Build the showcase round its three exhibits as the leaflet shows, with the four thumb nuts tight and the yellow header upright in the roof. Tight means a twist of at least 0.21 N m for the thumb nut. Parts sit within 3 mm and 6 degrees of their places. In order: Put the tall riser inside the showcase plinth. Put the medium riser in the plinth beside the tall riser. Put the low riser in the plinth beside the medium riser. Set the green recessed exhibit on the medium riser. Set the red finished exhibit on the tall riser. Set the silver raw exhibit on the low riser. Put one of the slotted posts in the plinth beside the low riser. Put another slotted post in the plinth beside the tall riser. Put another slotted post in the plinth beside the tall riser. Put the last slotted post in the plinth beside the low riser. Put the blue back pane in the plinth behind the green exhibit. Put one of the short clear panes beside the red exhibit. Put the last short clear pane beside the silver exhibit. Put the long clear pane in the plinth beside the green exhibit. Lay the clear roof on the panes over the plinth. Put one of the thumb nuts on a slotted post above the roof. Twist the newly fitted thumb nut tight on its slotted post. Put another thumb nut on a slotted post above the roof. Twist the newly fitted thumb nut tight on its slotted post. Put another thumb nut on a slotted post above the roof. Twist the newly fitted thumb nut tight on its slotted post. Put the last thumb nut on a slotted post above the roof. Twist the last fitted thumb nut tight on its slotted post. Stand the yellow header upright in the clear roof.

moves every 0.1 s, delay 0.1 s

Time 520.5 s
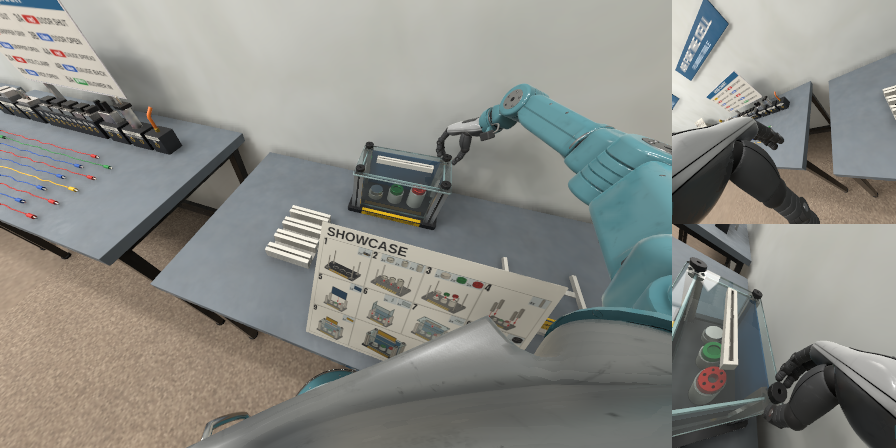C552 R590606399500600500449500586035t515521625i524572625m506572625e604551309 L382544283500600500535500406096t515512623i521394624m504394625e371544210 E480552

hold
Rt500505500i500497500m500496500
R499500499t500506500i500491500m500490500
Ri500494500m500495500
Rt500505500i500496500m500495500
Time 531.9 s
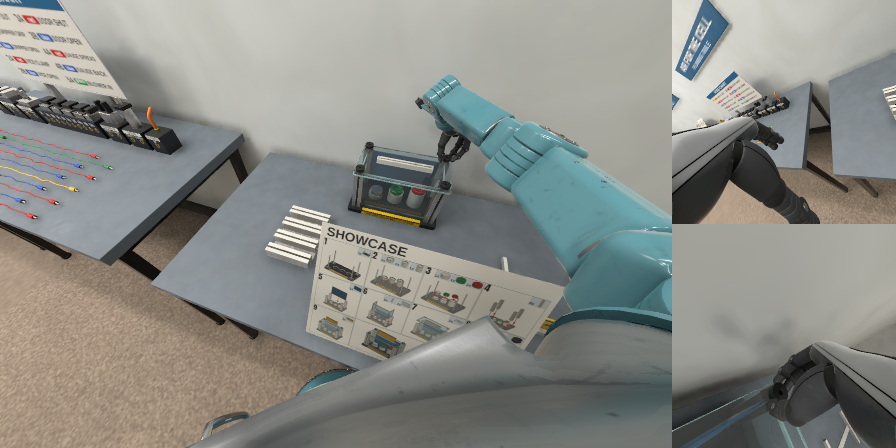C552 R589606400500600500598500522020t516529624i524564625m506564626e578553321 L382544283500600500534500406096t515512623i521394624m504394625e371544210 E480552

R500500500500475500500t500498500i500502500m500502500
R500500500500461500500t499498500i500502500m500502500e550502479
R500500499500453500500t500497500i500503500m500503500
R500500498499450501500t499494500i500506500m500506500
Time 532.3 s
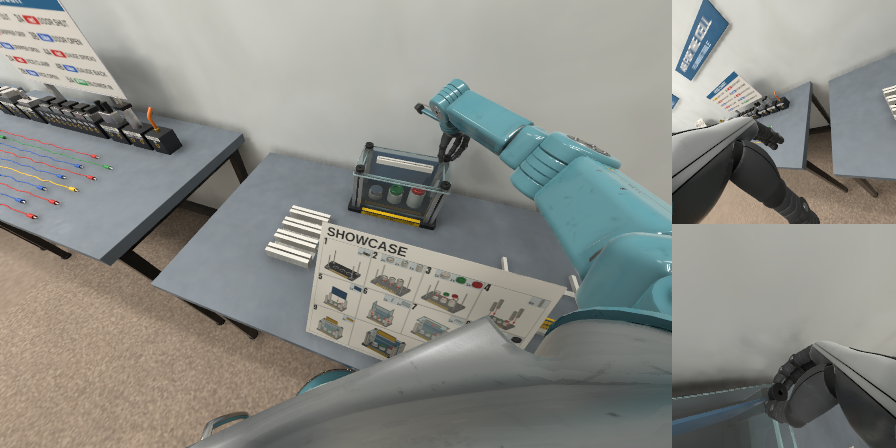C552 R589606400501600501586499551025t516526624i524566625m507567626e590555317 L382544283500600500534500406096t515512623i521394624m504394625e371544210 E480552

R500500499499448501500t500495500
R501500500500448501500
R501500500501452501500t500499500i499501500
R501499501501456501500
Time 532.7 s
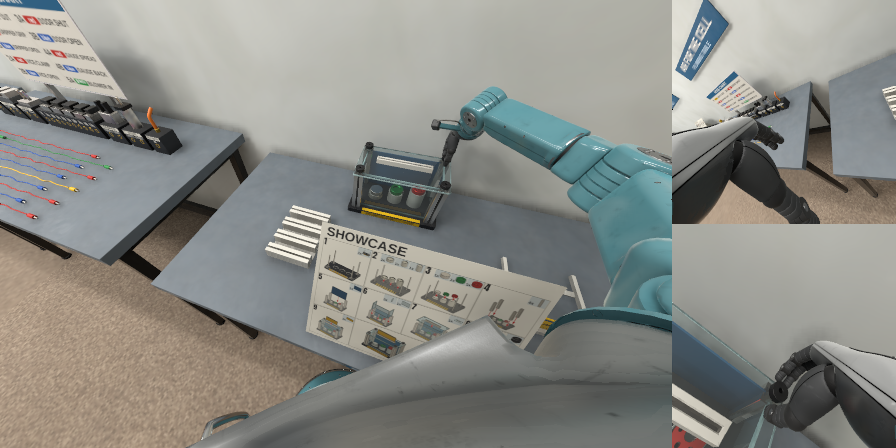C552 R589607399501600499530501596035t515522624i524572625m507572626e606553307 L382544283500600500534500406096t515512623i521394624m504394625e371544210 E480552

R501499501500459501500
R500499501500460501500
R500499501501462500500
R500500501501474500500
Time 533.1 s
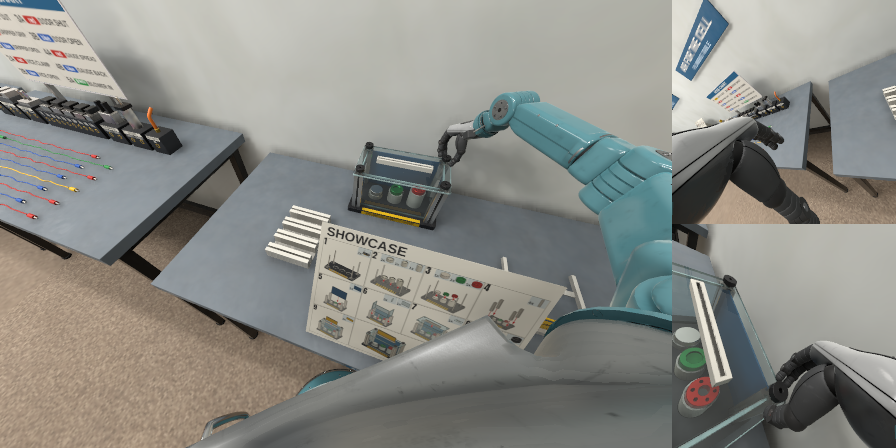C552 R590606399500600499470501595036t515521624i523572625m507573626e607553306 L382544283500600500535500406096t515512623i521394624m504394625e371544210 E480552

hold
hold
R500500500500500500500
R500500500
hold
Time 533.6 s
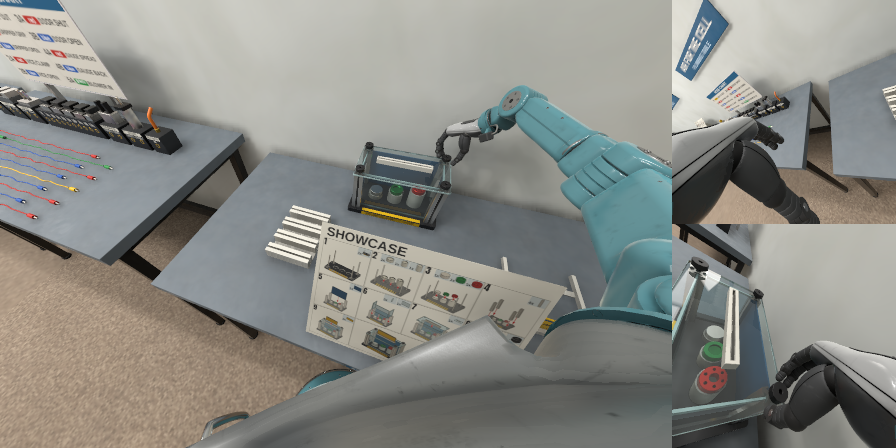C552 R590606400500600500449500586036t515521624i523572625m507573626e603554309 L382544283500600500534500406096t515512623i521394624m504394625e371544210 E480552

Rt500505500i500495500m500494499
Rt500510500i500490500
R500499500t500505500i500495500m500494500
R500499500500501500500t500504500i500495500m500495500
Rt500499500i500501500m500495500
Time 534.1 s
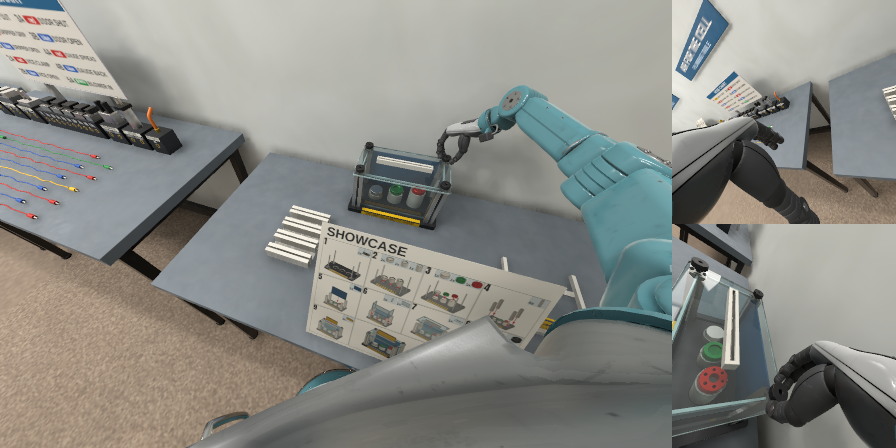C552 R590606400500600500449500586024t515528624i524566626m507567625e603554309 L382544283500600500534500406096t515512623i521394624m504394625e371544210 E480552

R500500499500501500500t500506499i500496499m499498499
R501500499500502500500t501513497i499493498m499496498
R501500499500504500500t502519494i499490497m499493496
R501500500500512500500t501514496i499492498m500493497
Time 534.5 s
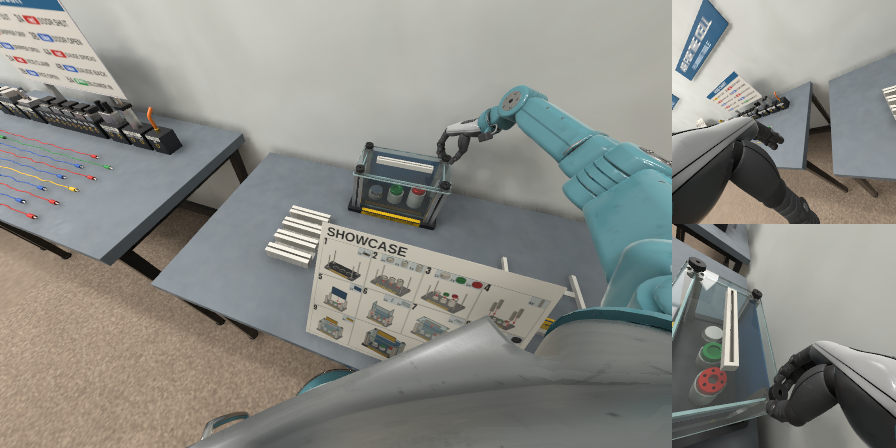C552 R589606399500600500451500587022t515529624i524565625m506566626e604554309 L382544283500600500534500406096t515512623i521394624m504394625e371544210 E480552

R500500500500526500500t501514496i499490498m500492497e515493490
R500500500500536500500
R500500499500542500500t501515495i498490497m499491497e506500495
R500500500500545500500t502516495i498490497
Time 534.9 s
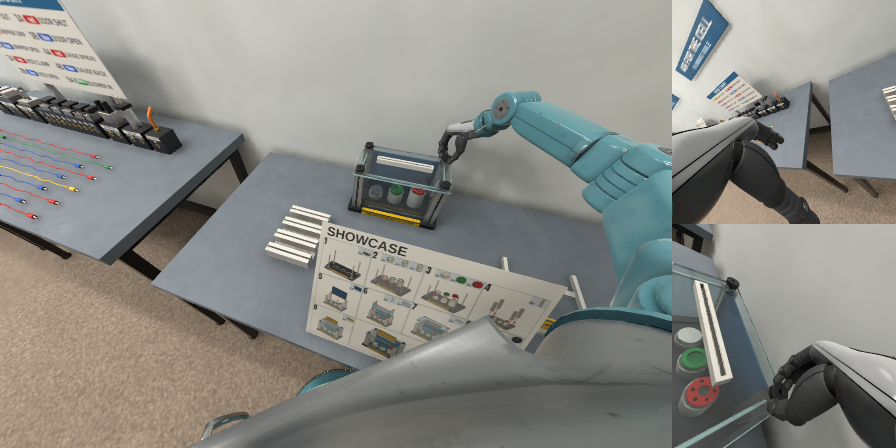C552 R589606399500600500481500598020t515530624i525565626m507566625e608551306 L382544283500600500535500406096t515512623i521394624m504394625e371544210 E480552

R500500500500547500500
R500500500500549500500
R500500500500550500500t503516495
R500500500500551500500
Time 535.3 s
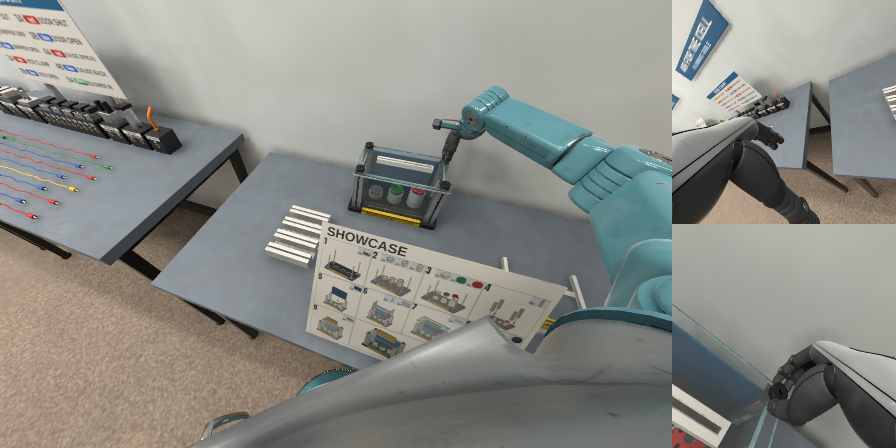C552 R589606399500600500546500589019t515530624i525564626m506565625e604554309 L382544283500600500535500406096t515512623i521394624m504394625e371544210 E480552

R500500500500548500500
R500500500500545500500
R500500500500536499500
R500499499500520499500
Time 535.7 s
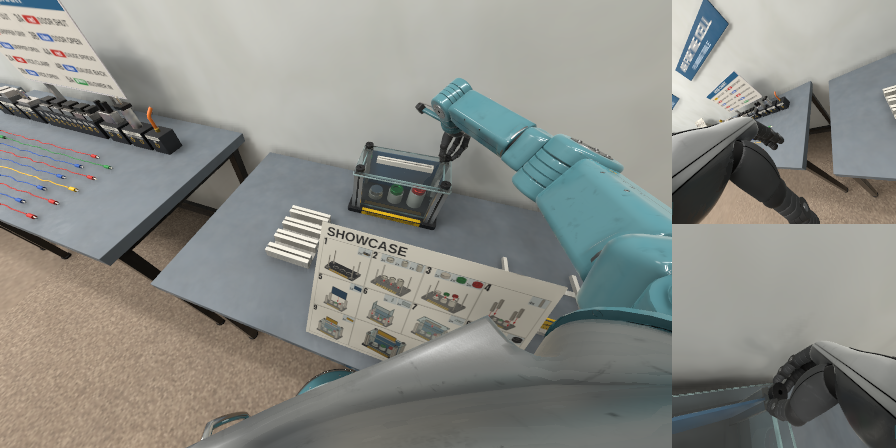C552 R589606400499600500592501539020t515530624i525564626m506564625e586555318 L382544283500600500535500406096t515512623i521394624m504394625e371544210 E480552

hold
hold
hold
R500500500499498500500t502515496m501494498
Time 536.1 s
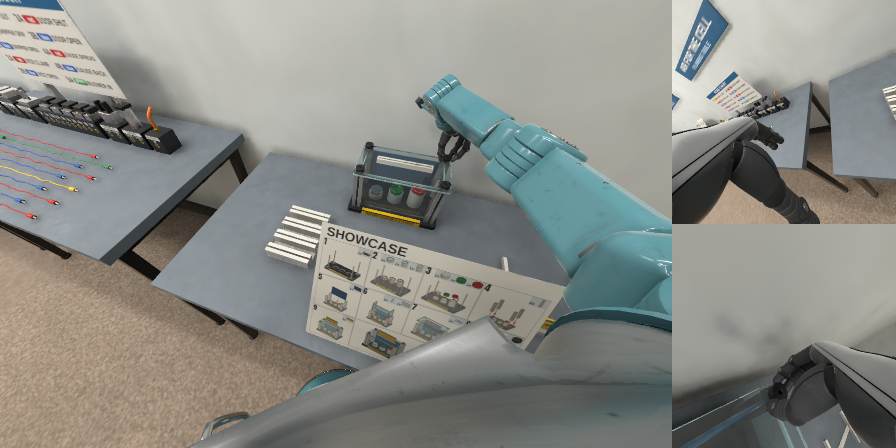C552 R589606400500600501598500522020t515530624i525564626m506564625e578554321 L382544283500600500534500406096t515512623i521394624m504394625e371544210 E480552

R500500500499495500500t501506499i499496499m500497499
R500500500500480500500t500499500i500501500m499500500
R500500499500464500500i500501500m499501500e551504479
R501500499500454501500t500499500i500502500m500502500
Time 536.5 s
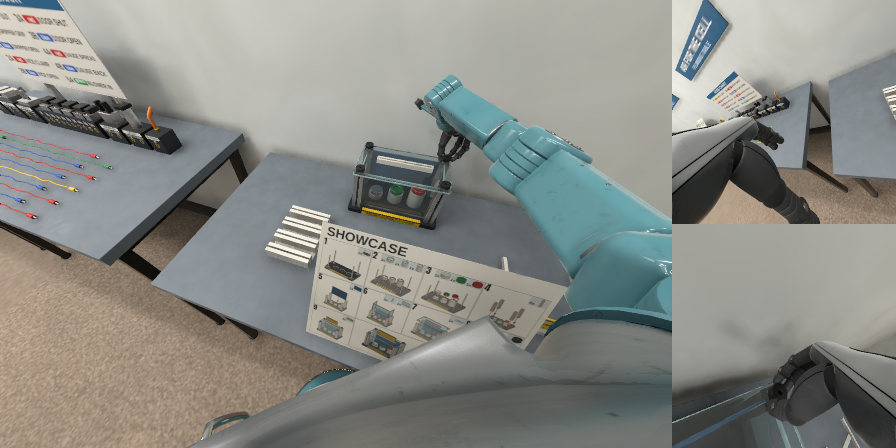C552 R589606400500600500594500533021t516528624i525565626m505565625e583555320 L382544283500600500535500406096t515512623i521394624m504394625e371544210 E480552

R501500499500450501500t499499500i500502500m501503500
R500500499500448501500t499496500i500505500m500505500
R500500499500448500500t499493500i500506500m500505500
R500500500500450501500t500495500i499505500m501504500
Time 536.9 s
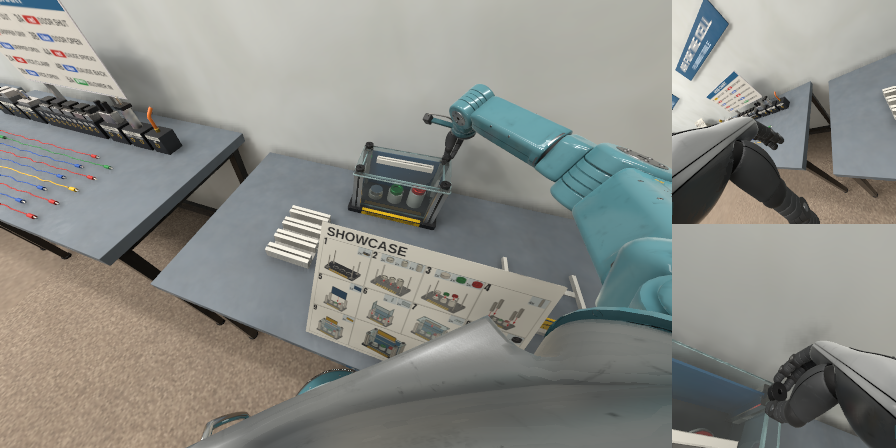C552 R589606399501600499544500590029t515525624i525569626m505569625e605554307 L382544283500600500534500406096t515512623i521394624m504394625e371544210 E480552

R500499500500453501500i499502500
R500499501501456501500
R501499501501458501500
R501499501501460501500
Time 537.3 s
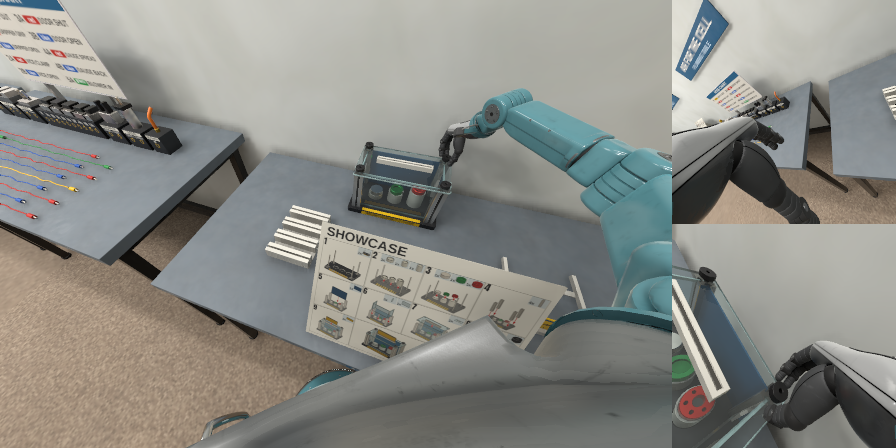C552 R590606399501600499487501599036t515521624i524573626m507572625e608553305 L382544283500600500535500406096t515512623i521394624m504394625e371544210 E480552

R500499501501472500500
R499500500500487500500
R500500500
hold
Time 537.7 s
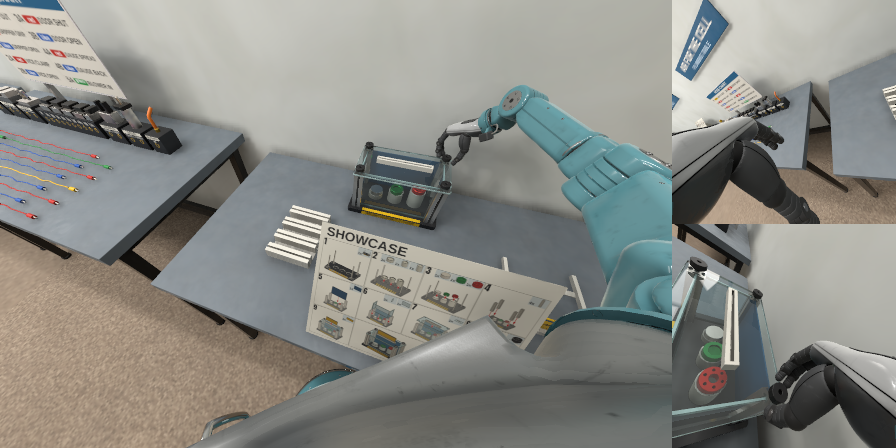C552 R590606399500600500449500586036t515521624i524572626m507572625e603554309 L382544283500600500535500406096t515512623i521394624m504394625e371544210 E480552

hold
Rt500505500i500495500m500496500
Rt500506500i500493500m500495500
Ri500493500m500495500
R500501500500501500500t500505500i500494500m500495500
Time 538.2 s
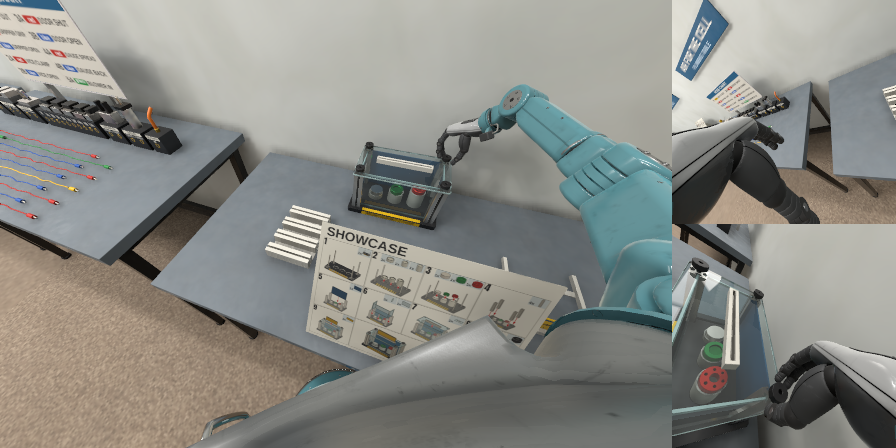C552 R590606399500600500449500586029t515525624i524569626m507569625e603554309 L382544283500600500534500406096t515512623i521394624m504394625e371544210 E480552

Rt500504500i500498499m500495500
R501501500500502500500t499500500i500497499m500499500
R501500500500504500500t500506498i499494498m500497498
R501500500500508500500t501513496i499491498m499494497
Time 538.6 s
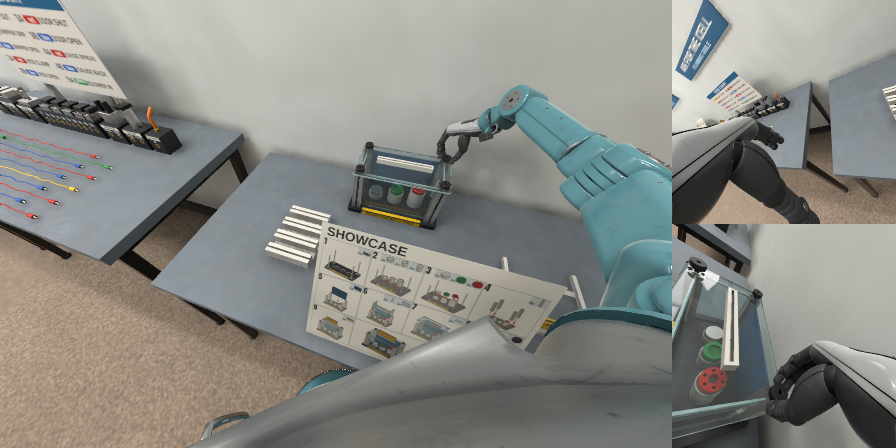C552 R590606400500600500450500587023t515528625i524566626m507566626e603554309 L382544283500600500534500406096t515512623i521394624m504394625e371544210 E480552

R501500500500520500500t502516495i498490497m499493497
R501500499500532500500t502517495i498490497m499492497
R500500499500540500500
R500500500500545500500m500492497e499507499
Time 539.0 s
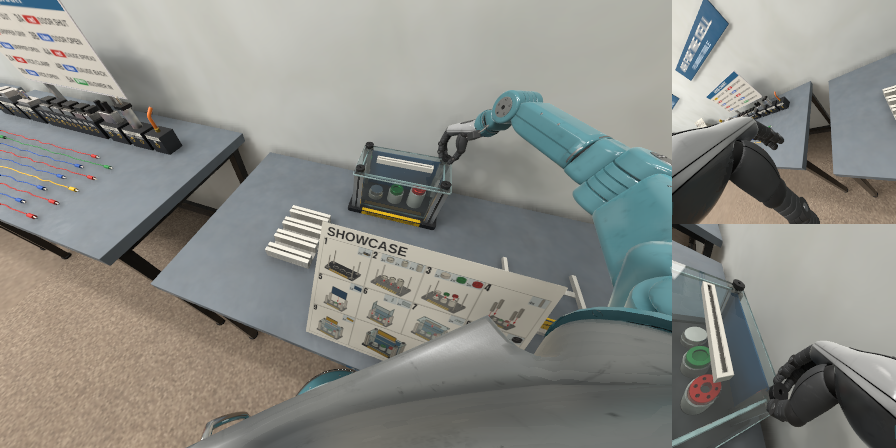C552 R589606399500600500475500597020t515530624i524564625m506565625e607554306 L382544283500600500535500406096t515512623i521394624m504394625e371544210 E480552

R501500500500548500500
R501500500500550500500
R501500500500551499500
R500500500500551499500
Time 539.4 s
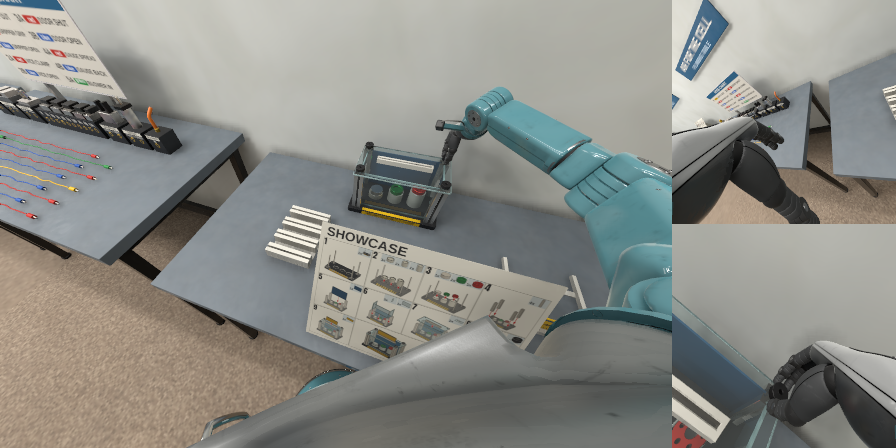C552 R589606399499600500541501591020t516529624i524564625m506565625e604557308 L382544283500600500535500406096t515512623i521394624m504394625e371544210 E480552

R500500500500549499500
R500500500500545500500
R500499500500540500500
R500499499500525499500
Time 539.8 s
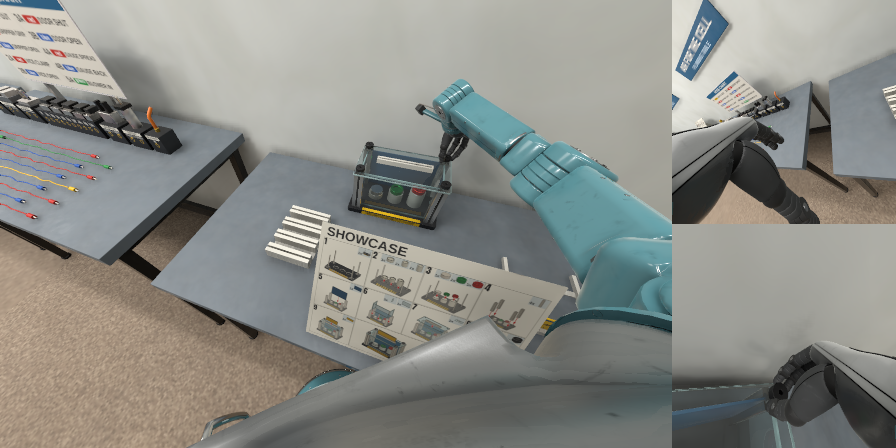C552 R589606400499600500590501543020t516529624i524564625m506565625e586558317 L382544283500600500535500406096t515512623i521394624m504394625e371544210 E480552

hold
hold
R501500499500500500500
hold
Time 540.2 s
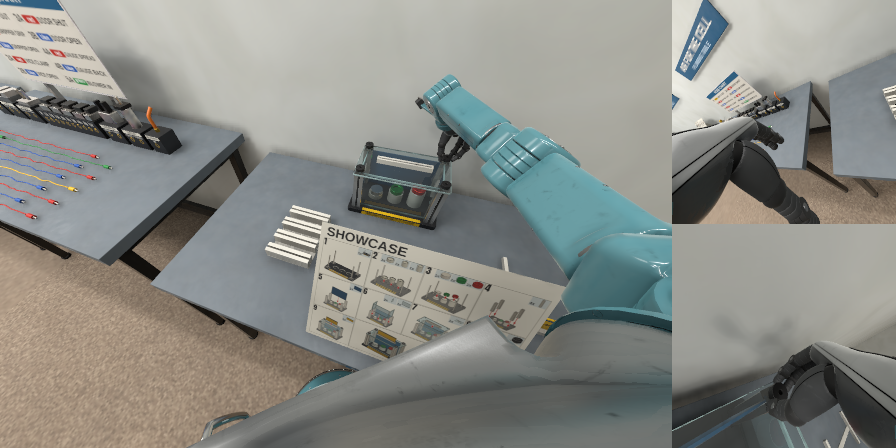C552 R589606400500600500598500522020t516529624i524564625m506565625e577555321 L382544283500600500534500406096t515512623i521394624m504394625e371544210 E480552

R500499500
hold
hold
R500500499500498500500t500508498i499495499m500497499
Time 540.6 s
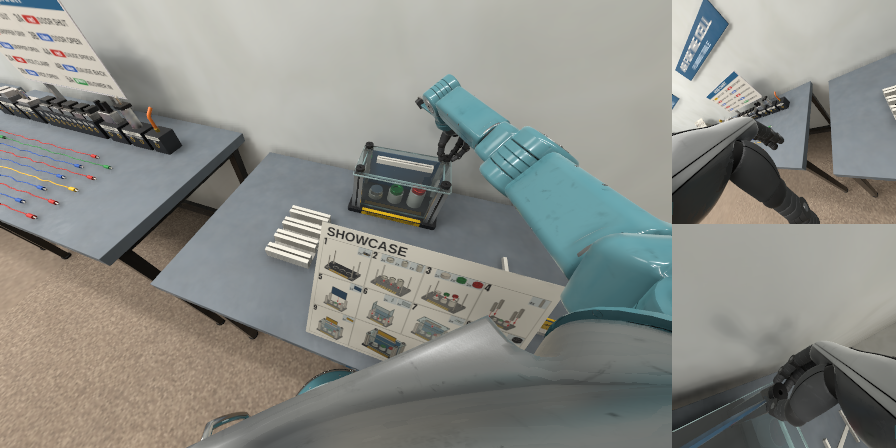C552 R589606400500600500598500521020t516529624i524564625m506565625e576555321 L382544283500600500535500406096t515512623i521394624m504394625e371544210 E480552

R500500500500494500500t499500500i500499500m500499500
R501500500500480500500t500499500i500501500m500501500e531505489
R501500500500466501500t500499500i500501500m500502500
R501500498499456501500t500498500i500503500m500503500
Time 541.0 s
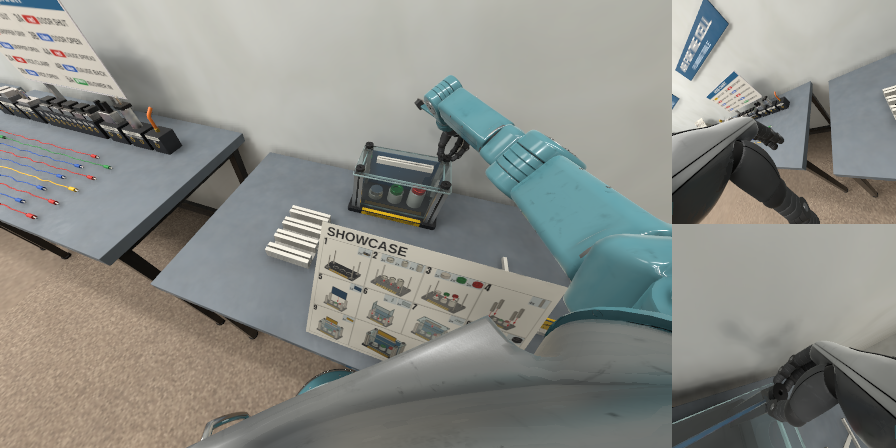C552 R589606400501600501595499533023t516527624i524565626m506565625e582556319 L382544283500600500535500406096t515512623i521394624m504394625e371544210 E480552

R500500499499450501500t500498500i500503500m500503500
R500500499500448500500t499494500i500506500m500505500
R500500499500447501500t499495500
R500500499500449501500t499497500
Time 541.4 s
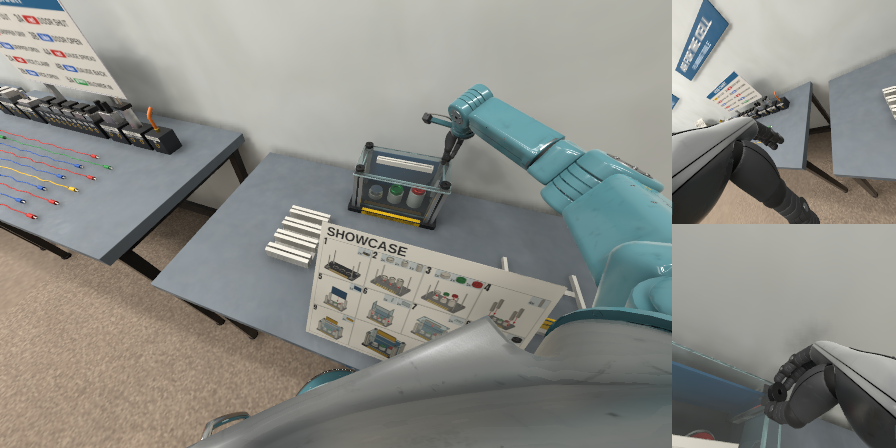C552 R590606399501600499554500584029t516525624i524569626m506569625e601558310 L382544283500600500534500406096t515512623i521394624m504394625e371544210 E480552

R500499500501453501500e516490490
R500499501501455501500
R501498501501457501500
R500499501501458501500
